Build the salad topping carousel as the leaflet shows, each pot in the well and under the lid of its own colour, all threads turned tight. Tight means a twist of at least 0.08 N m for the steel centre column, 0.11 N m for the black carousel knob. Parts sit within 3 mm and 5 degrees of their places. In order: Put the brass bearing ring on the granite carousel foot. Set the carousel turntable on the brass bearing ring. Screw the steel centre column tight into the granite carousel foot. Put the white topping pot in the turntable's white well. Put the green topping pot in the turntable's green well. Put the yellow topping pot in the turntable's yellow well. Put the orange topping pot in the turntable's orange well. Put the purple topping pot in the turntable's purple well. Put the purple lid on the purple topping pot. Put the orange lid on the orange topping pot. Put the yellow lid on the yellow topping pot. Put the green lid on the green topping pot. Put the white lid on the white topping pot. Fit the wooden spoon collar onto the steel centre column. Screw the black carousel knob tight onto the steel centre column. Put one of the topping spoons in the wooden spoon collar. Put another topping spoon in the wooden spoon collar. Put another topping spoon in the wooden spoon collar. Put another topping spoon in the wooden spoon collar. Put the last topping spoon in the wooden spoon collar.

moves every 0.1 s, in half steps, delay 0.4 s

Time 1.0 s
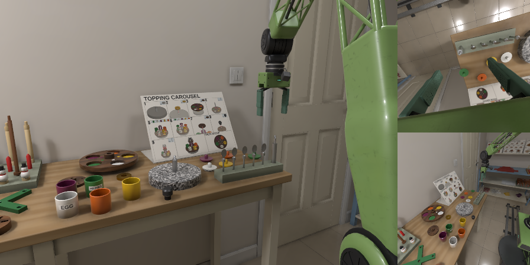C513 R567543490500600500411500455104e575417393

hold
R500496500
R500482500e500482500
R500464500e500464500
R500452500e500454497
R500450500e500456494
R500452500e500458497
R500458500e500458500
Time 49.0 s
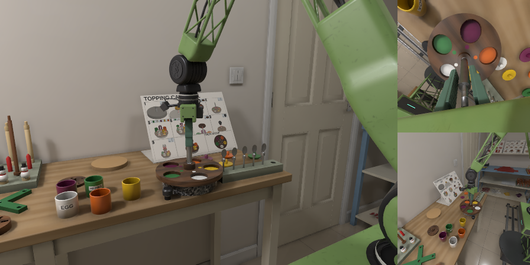C513 R492566457500600500491500600025e540410408

R500500500499418501500
R500500500499418501500
R499500501500418500500
R500500500500416500500
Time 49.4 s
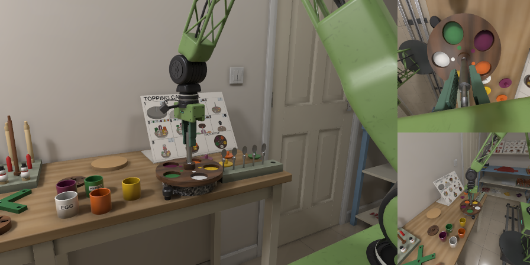C513 R492566457500600500435500576025e540410408

R500500500500418500500
R500500500500418500500
R499500499500418500500
R500500500500418500500
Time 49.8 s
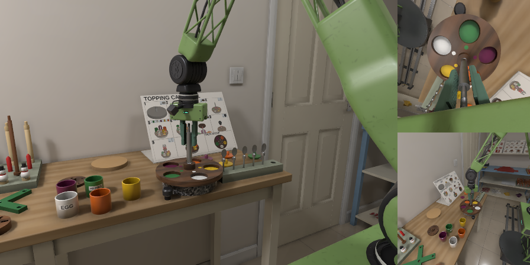C513 R491566457500600500403500525025e540410408

R500500500500418500500
R500500500500418500500
R500500500500418500500
R500500500499418501500
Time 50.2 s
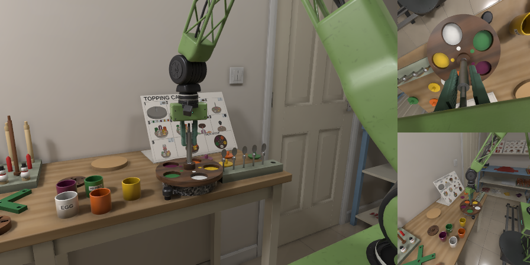C513 R491566457500600500406500465025e540410408

R500500500499418501500
R501500501500418500500
R500500500500418500500
R500500500500418500500
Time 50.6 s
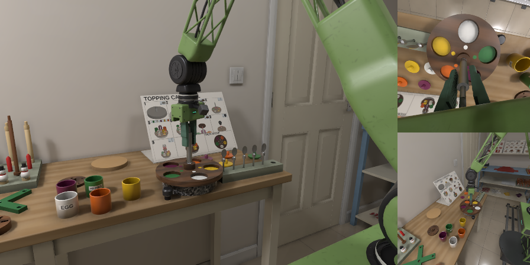C513 R491566457500600500444500417025e540410408

R500500500501416501500
R500500500501416501500
R500500500500418500500
R500500500500418500500
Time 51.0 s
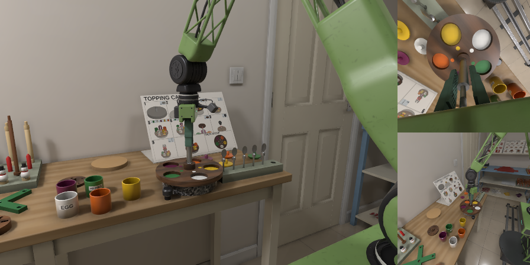C513 R492566457500600499501499400025e540410408

R500500500500418500500
R500500500500418500500
R500500500500418500500
R500500500500418500500
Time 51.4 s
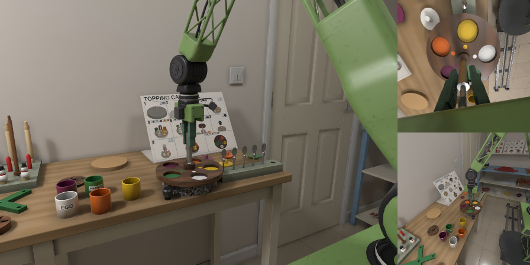C513 R492566458500600500559500419025e540410408

R500500500500418500500
R500500500500418500500
R500498500500418500500
R500500500500424500500
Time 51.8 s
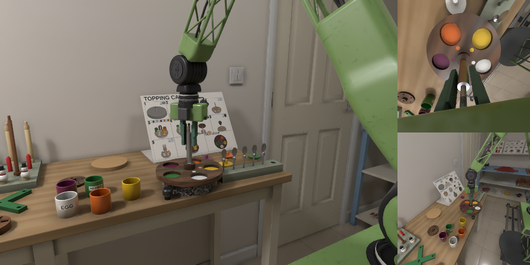C513 R492566457500600500595500468025e540410408

R500502500500452500500
R500500500
hold
R500500500500500500475
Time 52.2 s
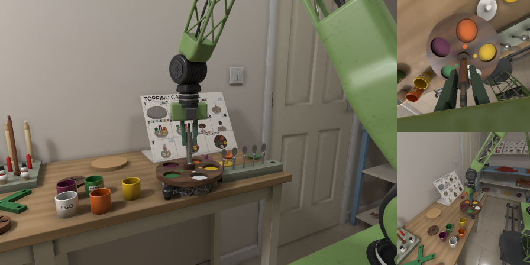C513 R492566457500600500596500528025e540410408

hold
hold
hold
hold
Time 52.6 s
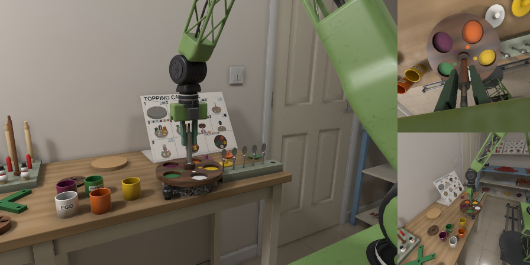C513 R492566457500600500591500541025e540410408

hold
R500500500500506500500
R500500500500534500500
R500500500500564500500
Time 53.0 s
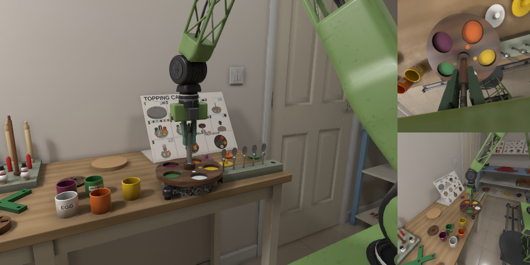C513 R492566457500600500591500541017e540410408

R500500500500580500500
R500500500500582500500
R500500500500582500500
R500500500500582500500
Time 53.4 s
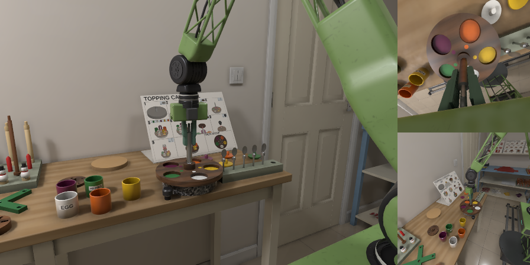C513 R492566457500600500597500525016e540410408

R500500500500582500500
R500500500500582500500
R500500500500582500500
R501500499500582500500
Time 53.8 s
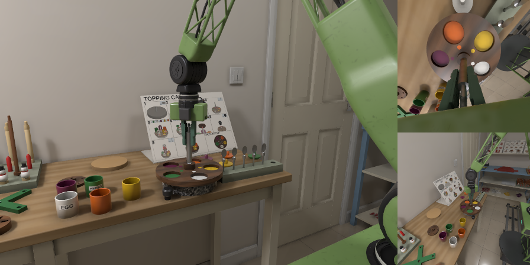C513 R491566457500600500594500465016e540410408

R501500499500582500500
R501500499499584499500
R501500499499584499500
R501500499499582499500
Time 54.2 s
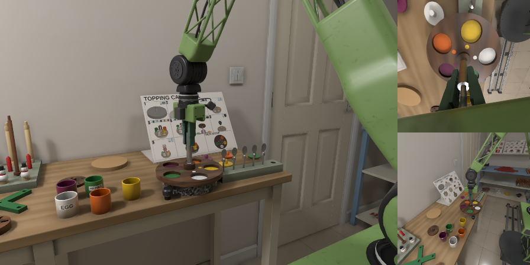C513 R491566458500600500557500418016e540410408

R501500499499582499500
R503500497499582499500
R503500497499582499500
R503500497499582499500
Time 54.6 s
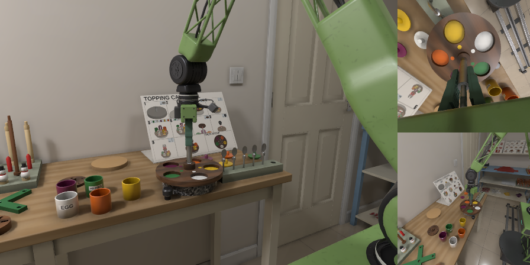C513 R491566458499600500498500400016e540410408

R503500497499582499500
R501500496499582499500
R501500496499582499500
R501500496499582499500
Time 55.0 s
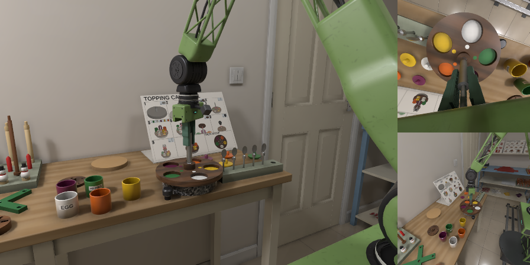C513 R491566458500600500441500419016e540410408

R501500496497584500500
R501500496497584500500
R501500496499582499500
R500500494497582500500
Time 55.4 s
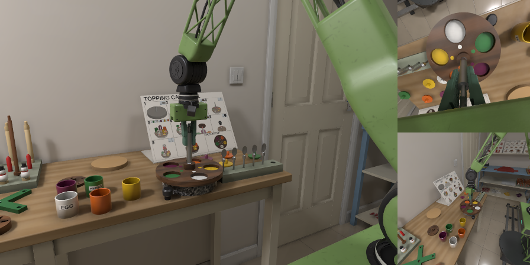C513 R491566458500600501406500467016e540410408

R498500496499582501500
R498500496499582501500
R498500496499582501500
R498500496499582501500
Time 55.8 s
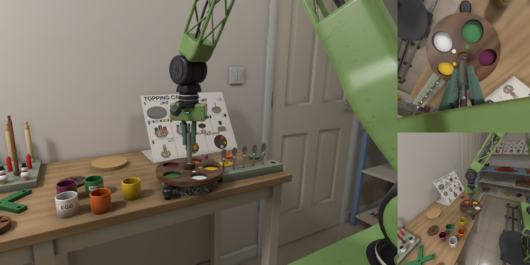C513 R492566458500600501404500528016e540410408

R498500496499582501500
R498500496499582501500
R497500497499582501500
R497500497499582501500
